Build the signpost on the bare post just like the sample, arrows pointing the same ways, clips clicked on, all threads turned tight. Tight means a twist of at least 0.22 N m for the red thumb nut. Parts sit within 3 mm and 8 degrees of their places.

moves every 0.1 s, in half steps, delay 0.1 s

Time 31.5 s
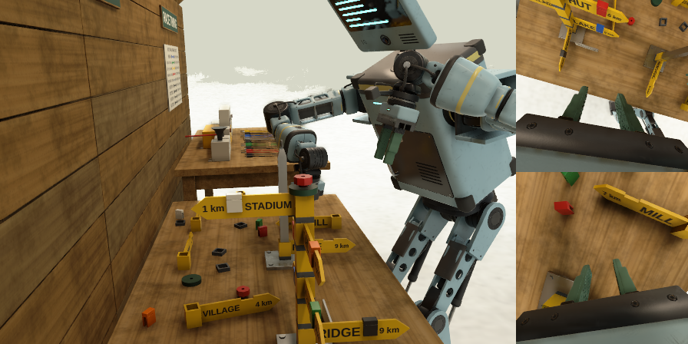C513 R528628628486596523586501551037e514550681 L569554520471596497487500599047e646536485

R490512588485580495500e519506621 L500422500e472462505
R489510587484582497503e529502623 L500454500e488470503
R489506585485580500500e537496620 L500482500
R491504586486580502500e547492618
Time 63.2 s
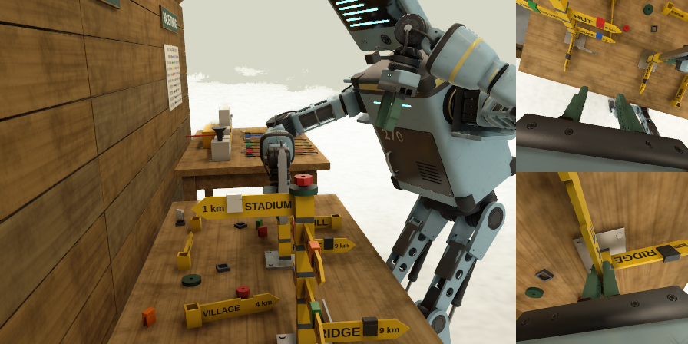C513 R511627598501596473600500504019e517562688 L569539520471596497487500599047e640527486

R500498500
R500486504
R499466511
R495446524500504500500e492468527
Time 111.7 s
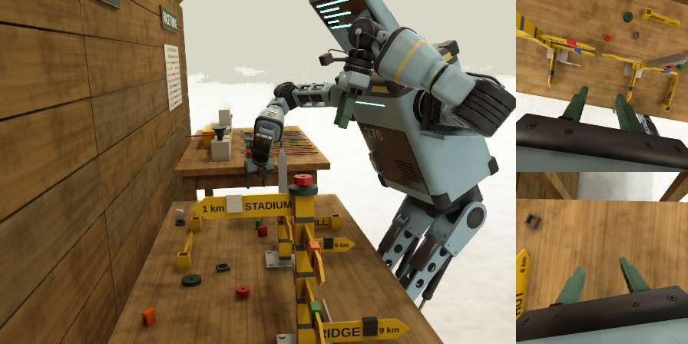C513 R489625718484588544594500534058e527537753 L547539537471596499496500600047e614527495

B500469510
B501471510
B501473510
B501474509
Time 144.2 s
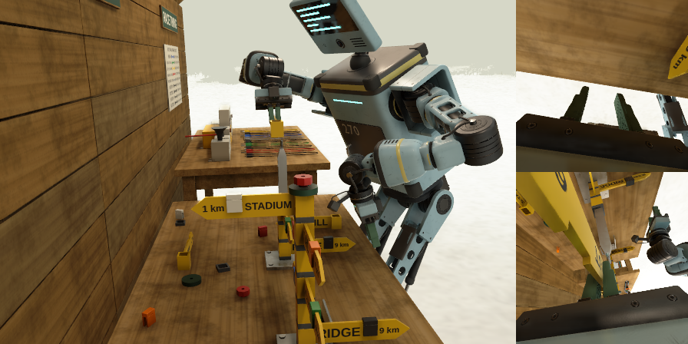C513 R508550598503581441600500504005e493510706 L575624557526596499502500600044e628550529

R520516496
R517532497504498502500
R506546501
R499554502
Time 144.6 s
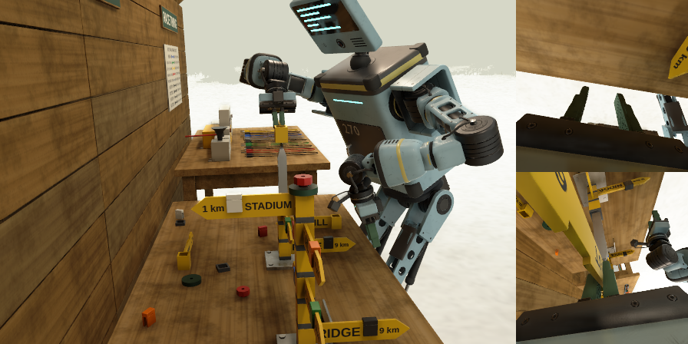C513 R511556597502582443600501505005e493512703 L575624557526596499502500600044e628550529

R497558501e494522499
R500562500e495522497
R501568498
R498586499500502500500
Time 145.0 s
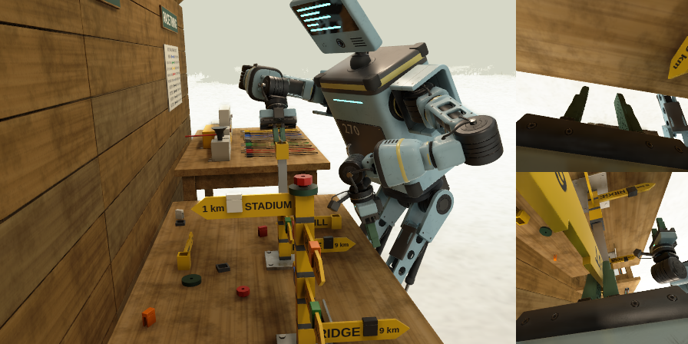C513 R511568597502582443600500505005e492515703 L575624557526596499502500600044e628550529

R498598499
R496600498e497548488
R496582498e500536491
R496562498
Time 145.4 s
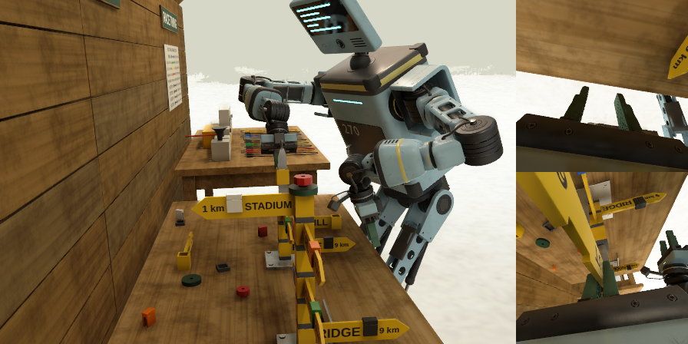C513 R511589597502582443600500505005e491527701 L575624557526596499502500600044e628550529

R496548498
R496538498
R496528498
R496518498
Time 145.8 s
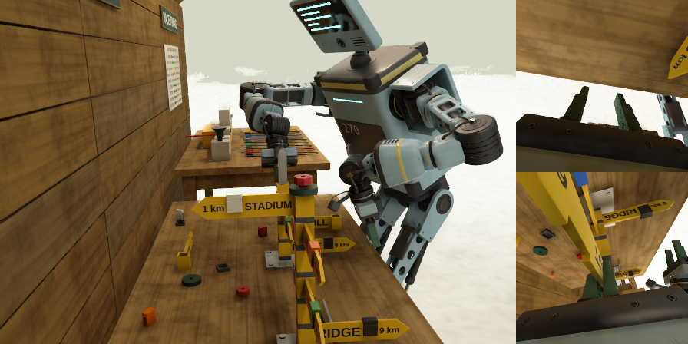C513 R511598597503582443600500505005e491533700 L575624557526596499502500600044e628549529

R496508498
hold
hold
R496504498
R496506498500502500519
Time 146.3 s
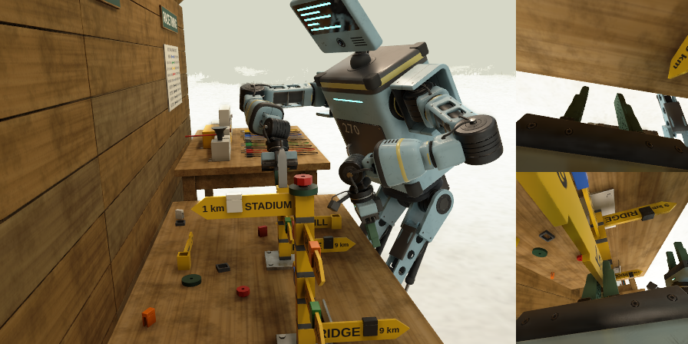C513 R511599597503582443600500505005e491534700 L575624557526596499502500600044e628549529

hold
hold
R501500498
R501496503
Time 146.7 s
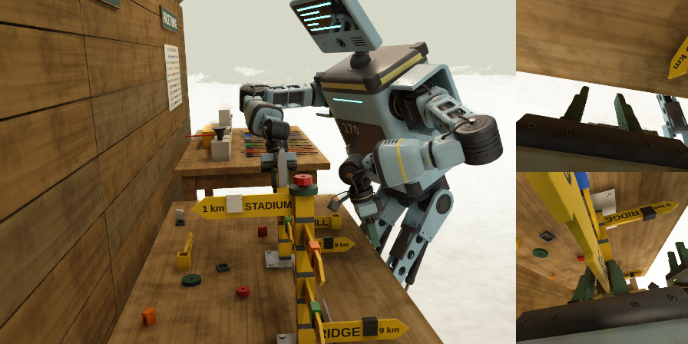C513 R511600597502582443600500504024e491534700 L574624557526596499502500600044e628549529

R500480513
R498462528500498500500
R497444540500496500500e490458542
R496432551502492501500e490448555
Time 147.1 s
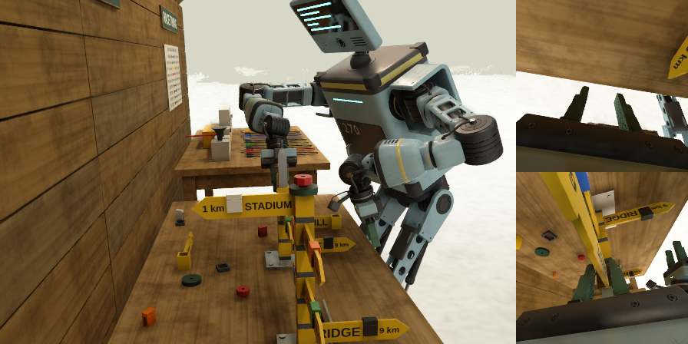C513 R511595601503582443600500505024e489529706 L575624557526596499502500600044e628550529

R491418562504482500500
R483414565504468500506
R475440559504454500500e491514562
R467468549506446501508e492542542
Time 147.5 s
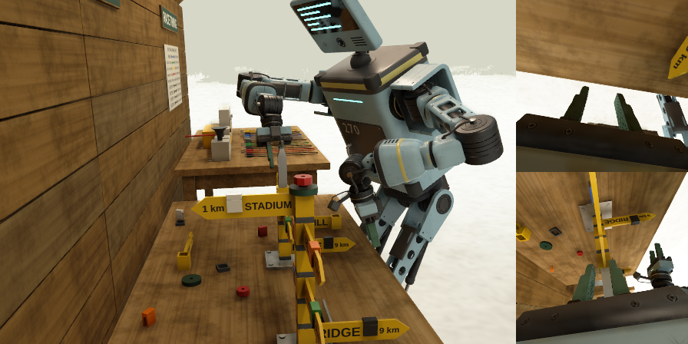C513 R508577614511583446598501522030e488524720 L575624557526596499502500600044e628549529

R456506537507436503500e494566508
R452536528508428506504e498566486
R454572529508422506500e501560463
R452592528507418508505e507552457
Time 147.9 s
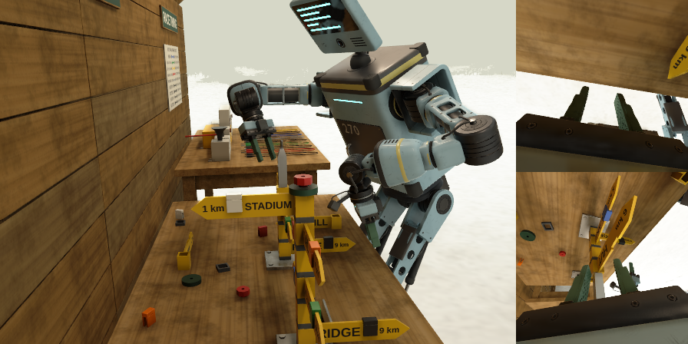C513 R500579621529586459581501559039e487534721 L575624557526596499502500600044e628550529

R457606531507418510500e511548448
R463616533505416513500e513546447
R472618538502416514500e515544452
R482618540500418515500e515544463
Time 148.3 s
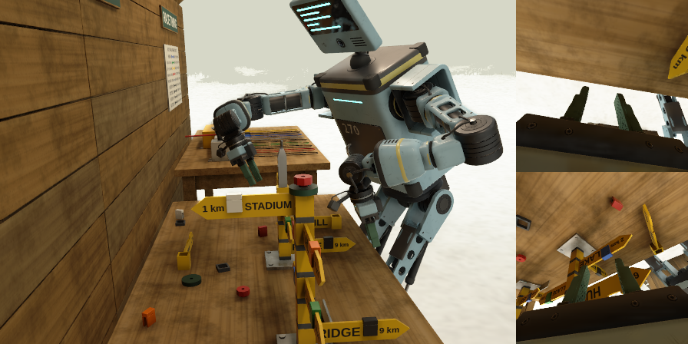C513 R491601629541590486532500595044e489544710 L574624557526596499502500600044e628550529

R499610546500420515500e511538481
R514600551498426514500e506534501
R522574543497444512500
R523548532497466507500
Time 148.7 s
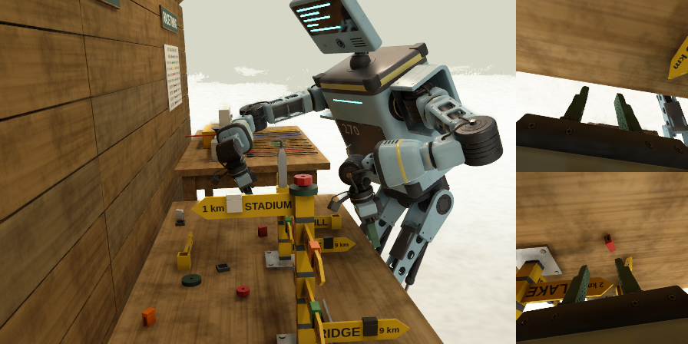C513 R491627640532594510469500595044e492554707 L575624557526596499502500600044e628550529

R516526518498484504500
R506508505
hold
hold
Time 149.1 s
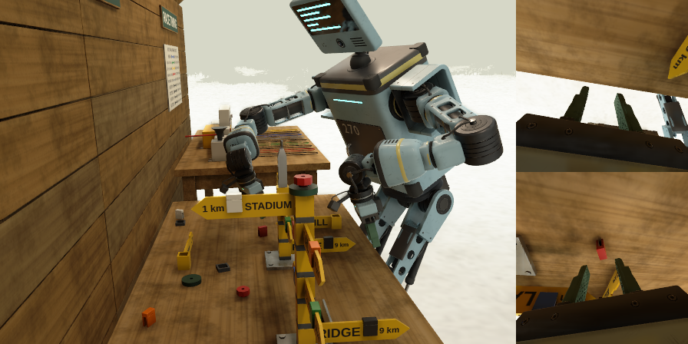C513 R494631643528595512458501591044e491556708 L575624557526596499502500600044e628550529

R504520502500500500492
R506542505500500500485
R510554507
R507552503502498501500
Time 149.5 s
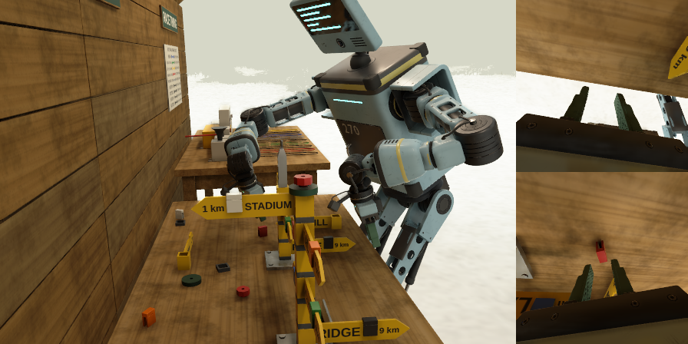C513 R495637644528595512458500591029e493560708 L575624557526596499502500600044e628550529

R507546503
R505536503500500500500
R504522502
hold
